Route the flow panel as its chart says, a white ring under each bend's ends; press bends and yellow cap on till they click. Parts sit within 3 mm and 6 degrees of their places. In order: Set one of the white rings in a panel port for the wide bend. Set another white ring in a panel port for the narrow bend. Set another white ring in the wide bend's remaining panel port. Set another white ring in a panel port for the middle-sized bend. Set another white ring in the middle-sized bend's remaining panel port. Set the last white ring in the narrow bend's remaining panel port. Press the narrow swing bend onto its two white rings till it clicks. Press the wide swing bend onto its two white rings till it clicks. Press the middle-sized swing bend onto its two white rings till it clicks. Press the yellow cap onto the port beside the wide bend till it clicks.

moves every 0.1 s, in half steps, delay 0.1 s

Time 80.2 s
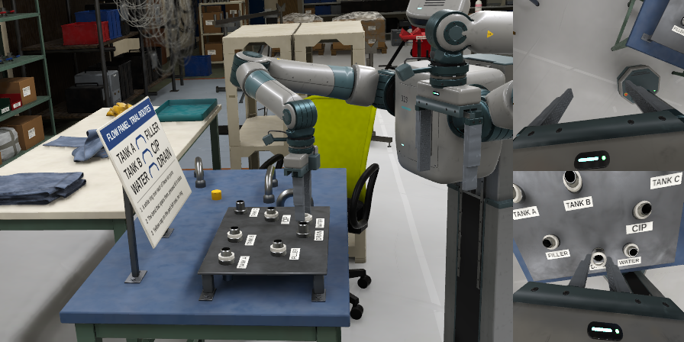C516 R521654669500600500539500592037e490569746 L582596557501600500463500593128e666539567

R502534504
R502530504
R502526502
R502516502
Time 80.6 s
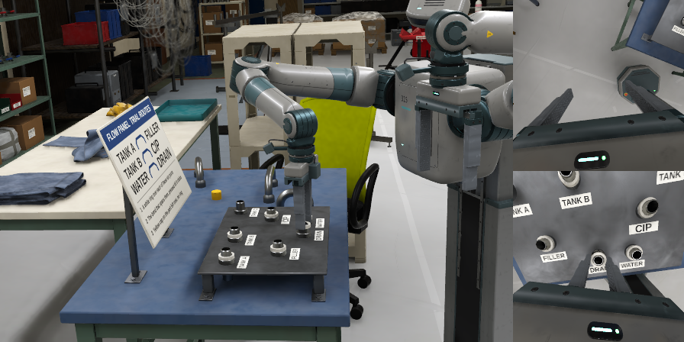C516 R521660669500600500539500592037e489572745 L582596557501600500463500593128e666539567

hold
hold
hold
R500498502500500500521
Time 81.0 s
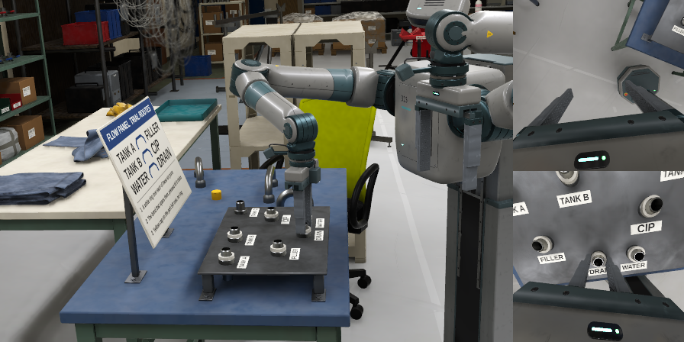C516 R521662669500600500540500592037e489573745 L582596557501600500463500593128e666539567

hold
hold
hold
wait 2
R502484504
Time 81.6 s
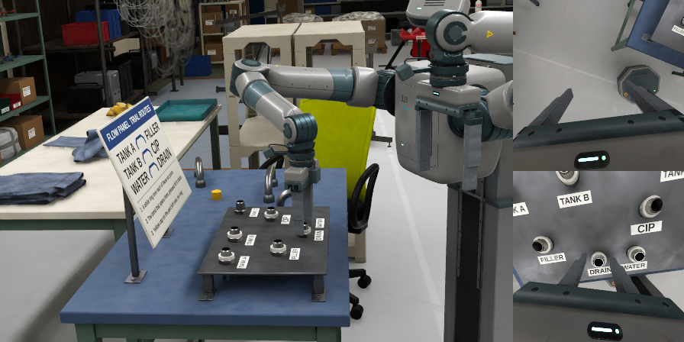C516 R521662669500600500540500592058e489573745 L582596557501600500463500593128e666539567

R502470504
R502454510
R501446520500498498494
R498450552498494498500
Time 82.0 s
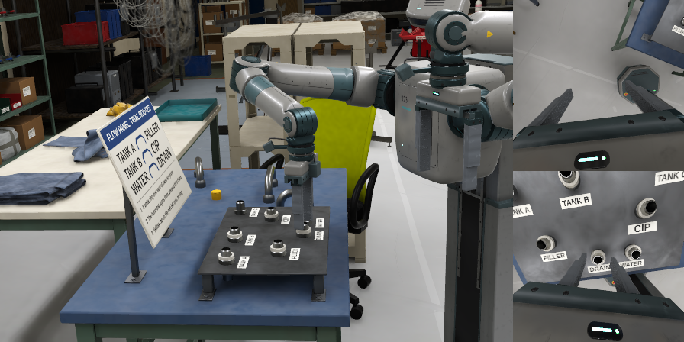C516 R521656670500600500539500592052e490570747 L582596557501600500463500593128e666539567

R495460586498488496500
R493474616498484494500
R493484632498482492500e493498636
R494490638498482492500
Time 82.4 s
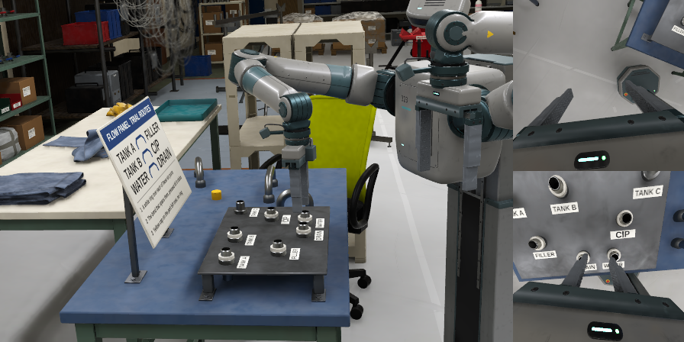C516 R520650687503600499532500595052e488567765 L582596557501600500463500593128e666539567

R494494638498482492500
R494496638498482492500
R492498638500482492500
R492498640500480492500e536518652
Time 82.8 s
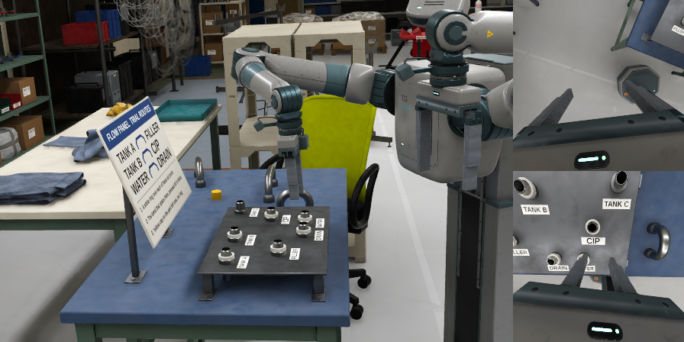C516 R518650710508600498522500598052e490570792 L582596557501600500463500593128e666539567

R494498640500480492500e546518650
R494500640500480492500e556520648
R496502638500480492500
R497510632500480492500
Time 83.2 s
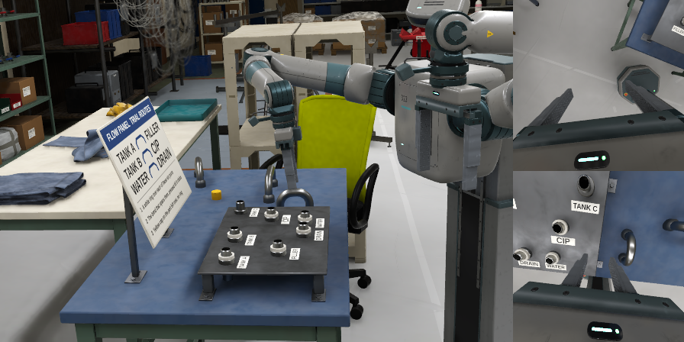C516 R517650733512599499510500600052e499573818 L582596557501600500463500593128e666539567

R499516622500482492500
R500524592500486494500
R504526560500490496500
R503518528502494498500
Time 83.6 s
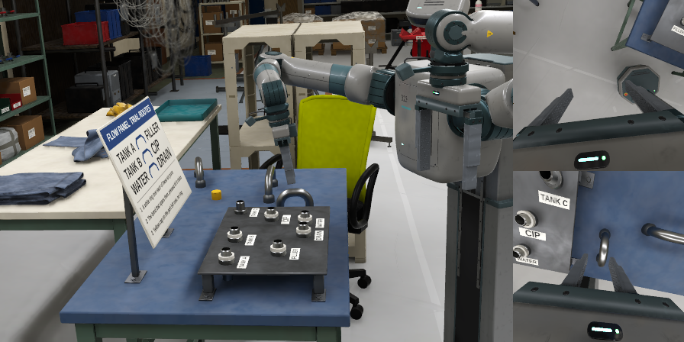C516 R517653750516599499501501600052e509579835 L582596557501600500463500593128e666539567

hold
R502502502502498500500
hold
hold
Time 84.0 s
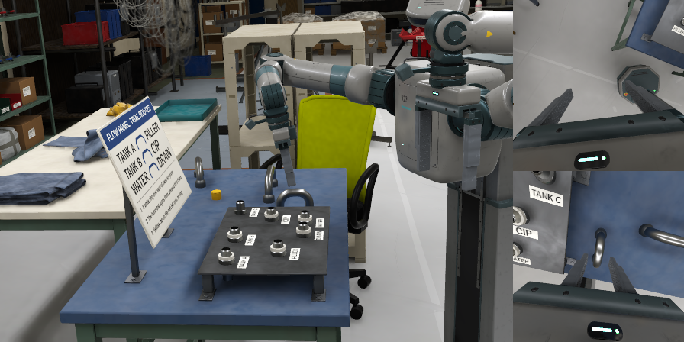C516 R517655751517599501499500600052e509580835 L582596557501600500463500593128e666539567

hold
hold
hold
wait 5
R504508500
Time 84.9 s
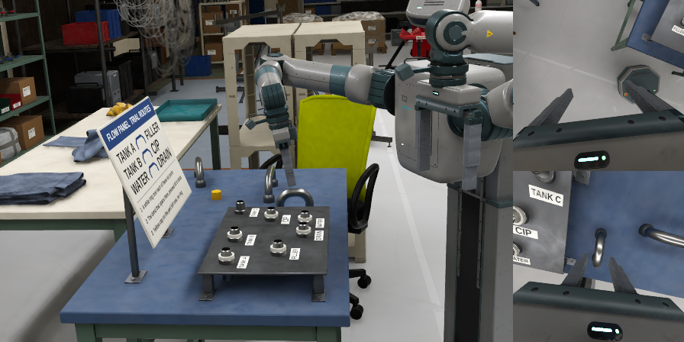C516 R517655751517599501499500600052e509580835 L582596557501600500463500593128e666539567

R506518500
R510532500
R510542500
R512546500e494516496
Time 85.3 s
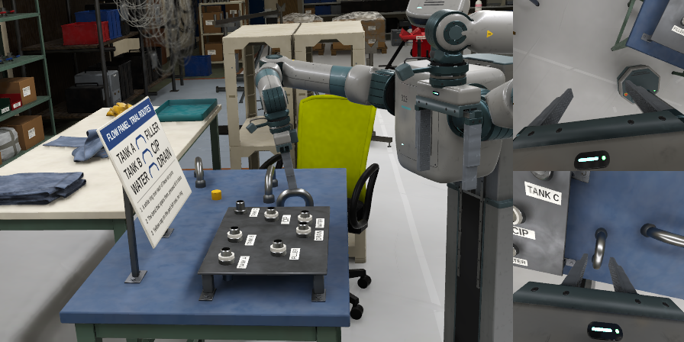C516 R518659751517599501499500600052e509582835 L582596557501600500463500593128e666539567

R510546500500502500500e494518496
R508538502e496512498
R508530502
R506518502
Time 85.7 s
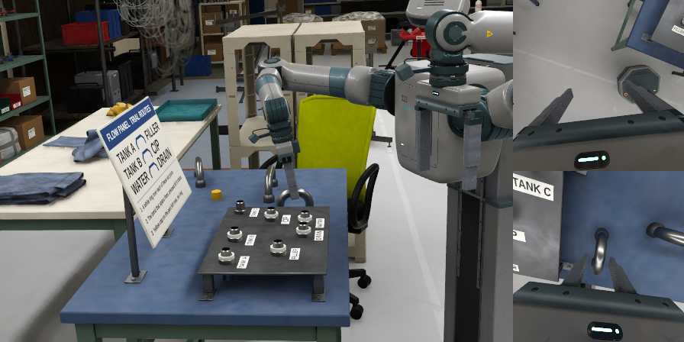C516 R519666751517599501500499600052e508585834 L582596557501600500463500593128e666539567

hold
hold
R502498500498500500460
R500498502498500500460
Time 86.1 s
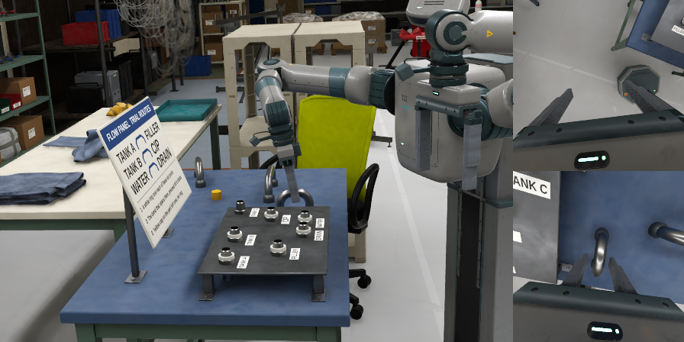C516 R519667751517599500500500600036e508585834 L582596557501600500463500593128e666539567

R500498502500500500464
hold
hold
hold
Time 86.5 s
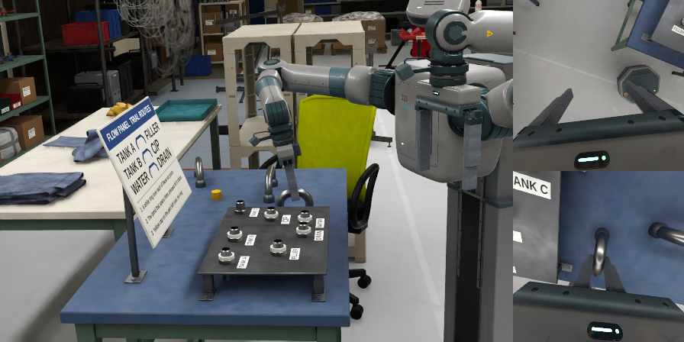C516 R519667751517599500500500600025e508585834 L582596557501600500463500593128e666539567

R500486502
R500468498500496500500
R499438482500484500500
R499416464500468500500
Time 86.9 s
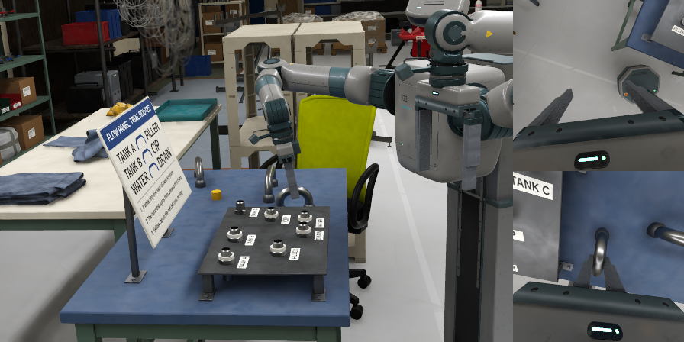C516 R519663750517599501497500600025e508583833 L582596557501600500463500593128e666539567

R502400440500450500500
R505400422500436500500e444432396
R508408404500426500500e439430373
R508422394498422500500e444436358
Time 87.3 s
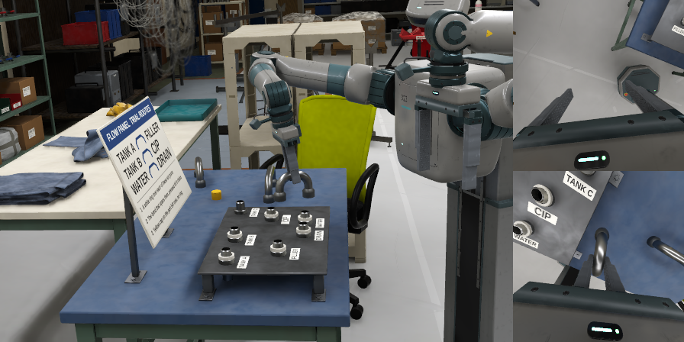C516 R519647738516599507464499593025e499573818 L582596557501600500463500593128e666539567

R511440384498420500500
R509458378498422500500
R509476372500426500500
R507488370500430500500
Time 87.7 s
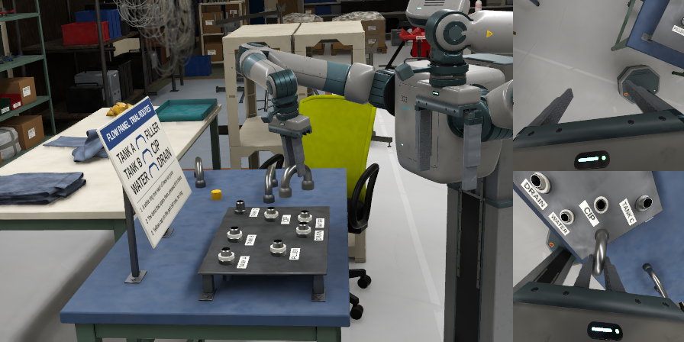C516 R520639718511599513426500567025e491566791 L582596557501600500463500593128e666539567

R507496368498434500500
R507498368498434500500e490500347
R507498372498436500500e500500354
R507498382498440500500e507502366
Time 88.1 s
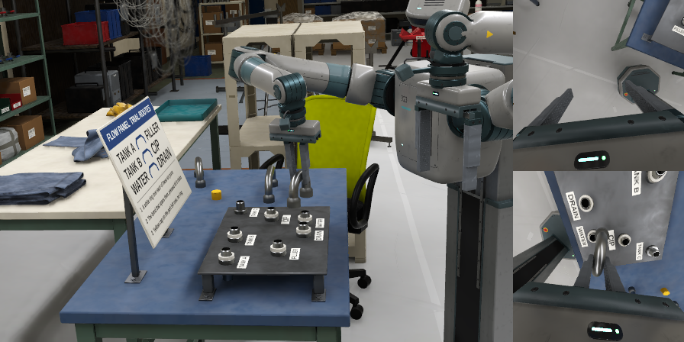C516 R522639695506598517406500534025e488566763 L582596557501600500463500593128e666539567

R506498408498454500500
R503496436498468500500
R501496468498482502500
hold
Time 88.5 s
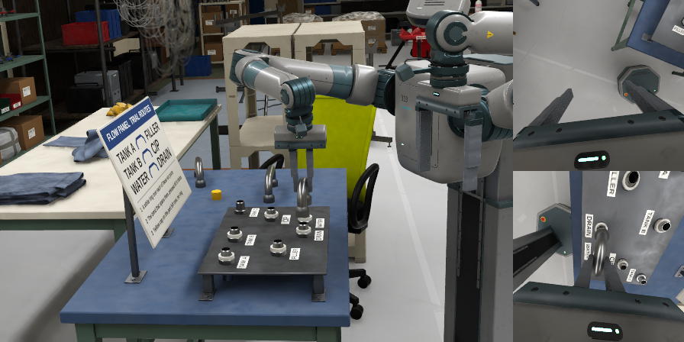C516 R522639681502598517401500512025e490566749 L582596557501600500463500593128e666539567

R500498500
hold
hold
hold
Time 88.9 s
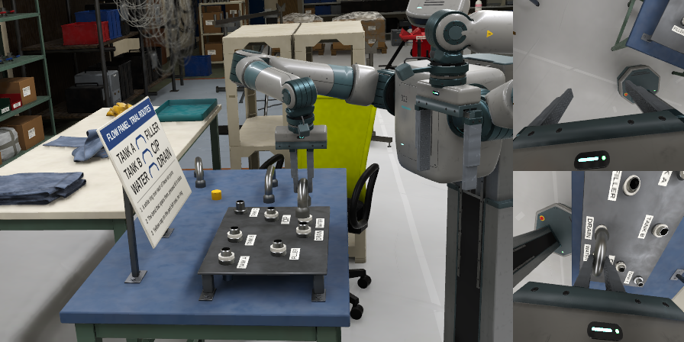C516 R522639681501599517401500511025e490566749 L582596557501600500463500593128e666539567

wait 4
R502496504
hold
hold
R502504504
R502512506
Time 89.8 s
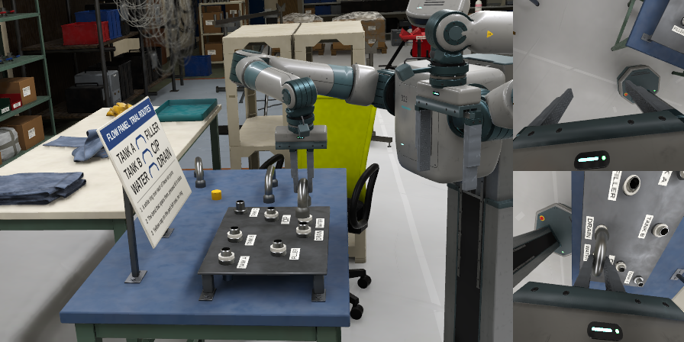C516 R522639681501599517401500511025e490566749 L582596557501600500463500593128e666539567

R502524506
R500528504
R500532502
R500532502
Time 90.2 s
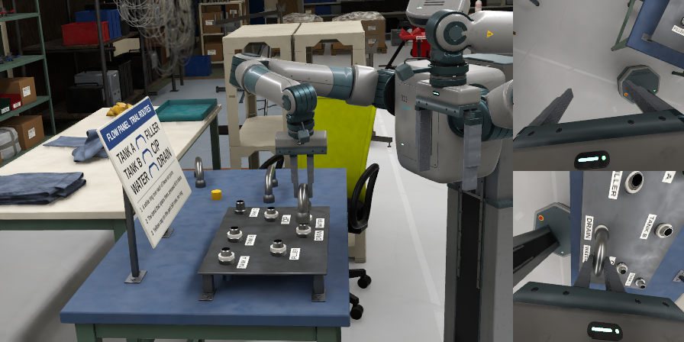C516 R522644682501599517401500511025e489569749 L582596557501600500463500593128e666539567

R502534502
R502536504
R502536504
R502542504500500498500
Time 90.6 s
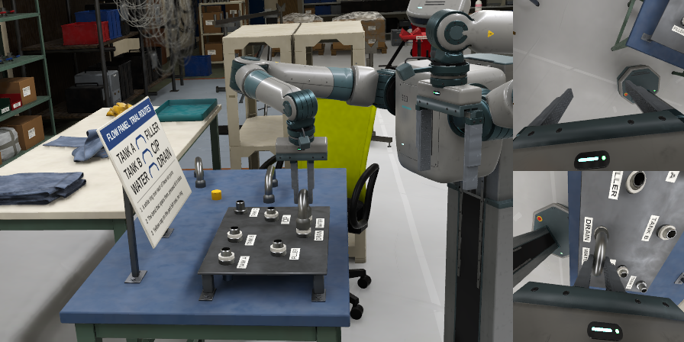C516 R522648681501599517401499511025e489572748 L582596557500600500463500593128e666539567

hold
hold
hold
R502524504
R502514504
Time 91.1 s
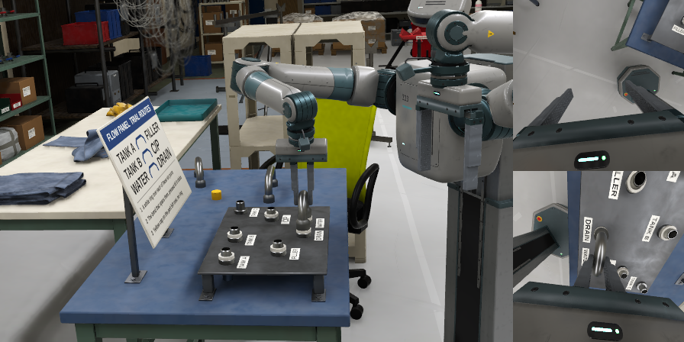C516 R522648681501599516401499511025e489572748 L582596557501600500463500593128e665539567

R502502504
R502494504
R502492504
hold
